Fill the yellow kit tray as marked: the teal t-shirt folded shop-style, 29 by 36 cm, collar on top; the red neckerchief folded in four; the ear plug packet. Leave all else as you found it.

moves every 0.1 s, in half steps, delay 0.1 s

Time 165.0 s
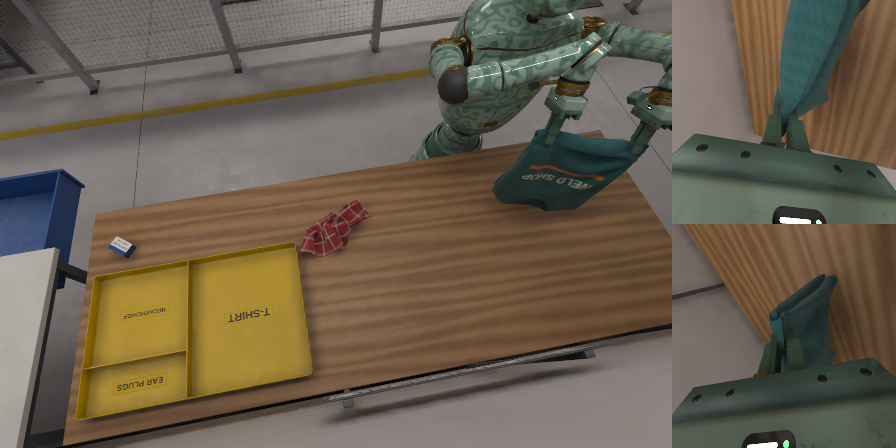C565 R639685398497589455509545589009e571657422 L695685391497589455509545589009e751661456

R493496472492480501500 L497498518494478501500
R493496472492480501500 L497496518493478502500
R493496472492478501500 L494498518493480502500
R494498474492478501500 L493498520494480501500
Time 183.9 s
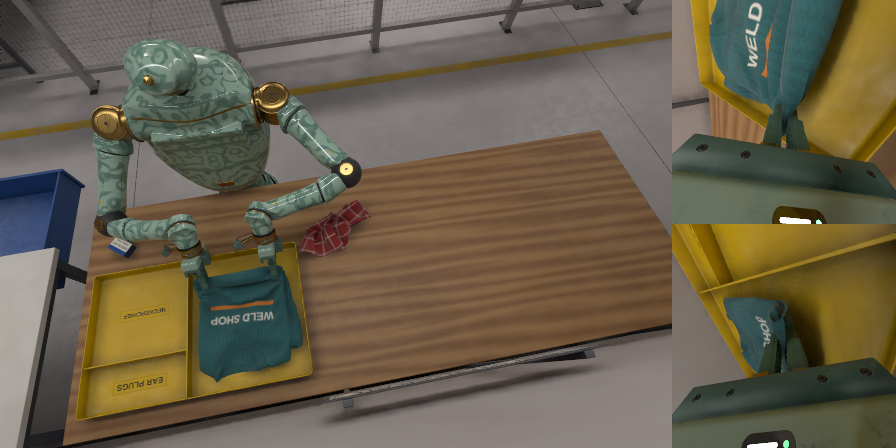C565 R385765323510582444485557581009e311737369 L442764333510582444486557581008e502707393

R496524526506500502500 L496524526506500502500
R495522524506500502500 L497522525506500502500
R496522522507500500500 L495520524507500500500
R496520522507500500500 L496520522
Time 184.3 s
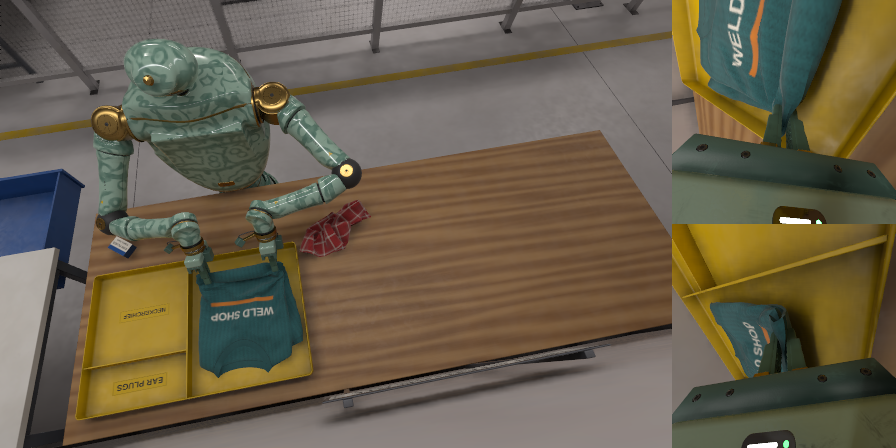C565 R384770328509584447485554583009e310739371 L441770338509585448485553583008e502710394

R495518521506500502500 L496518519504500501500
R497514518 L498514516506498502500
R499510512504500501500 L498508513
L498504506
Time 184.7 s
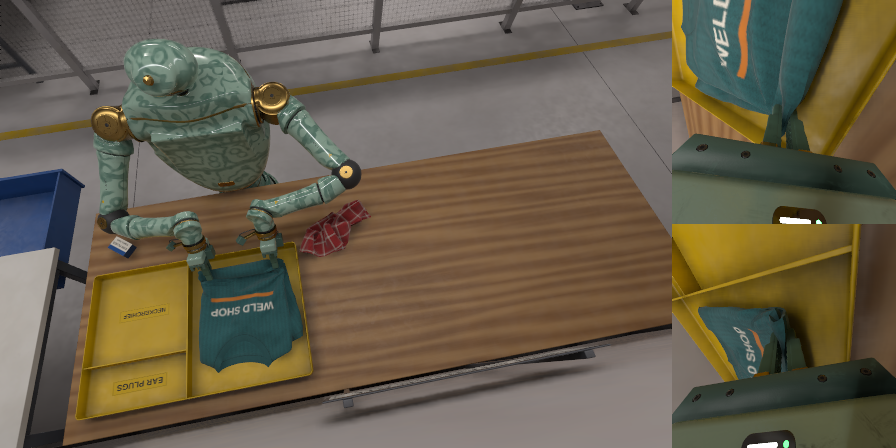C565 R384774332509586450485551585009e309740372 L441774342509586451484550585008e502711394

R499500502
hold
hold
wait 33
R500502503 L499502504
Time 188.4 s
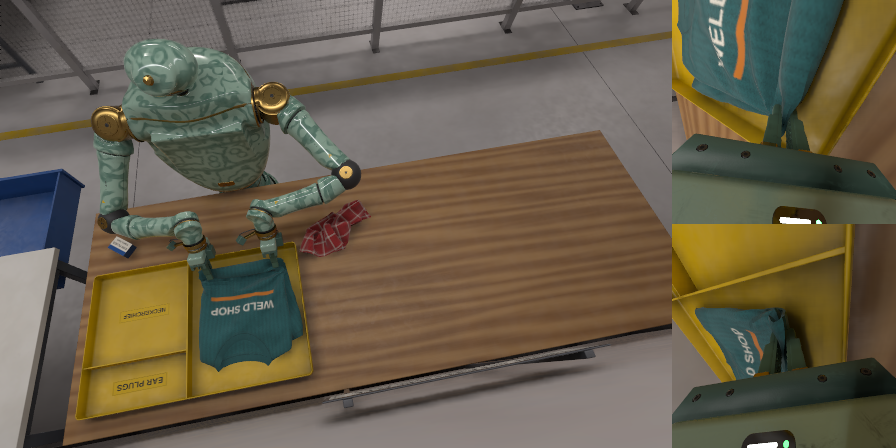C565 R384774332509587451485550585009e309740372 L440774342509587451484550585008e502712394

R499506504 L498506506
R498508506 L500508507
R498508506 L500508507
R498508506 L498508506
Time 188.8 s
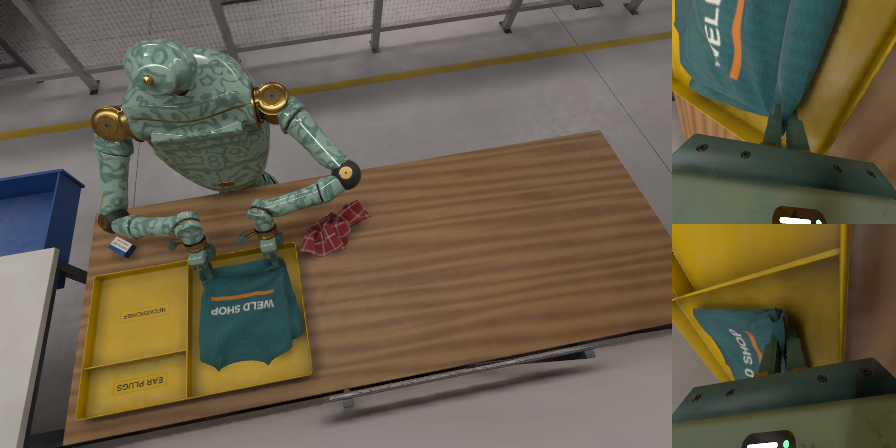C565 R383776333509587451484550585009e309741373 L440775344509586451484550585008e502713395

R498508506 L499508504
hold
R500502503 L500502503
hold
hold
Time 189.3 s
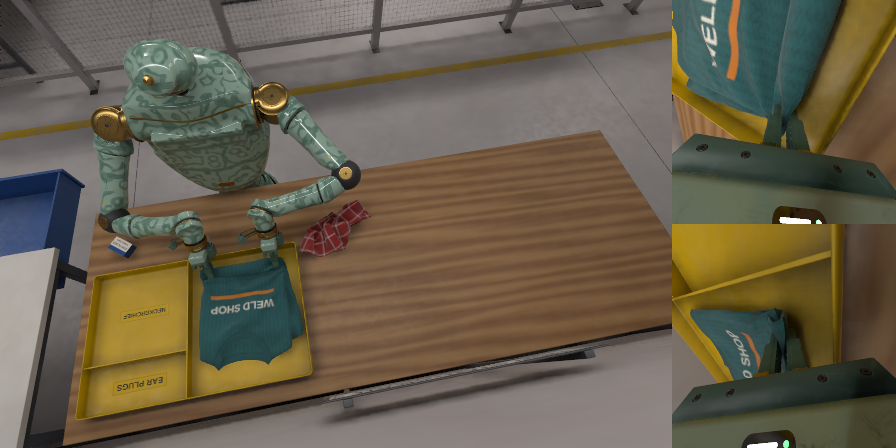C565 R383777334509587451485550585009e309742374 L440776344509586450484550585008e502713395

R499500504506500502505 L499502504507500500500
R498502506510500503510 L498504506513500502507e500486493
R498502506516500502505 L499504509516500505500
R500500507520500503504 L500500507519500504508
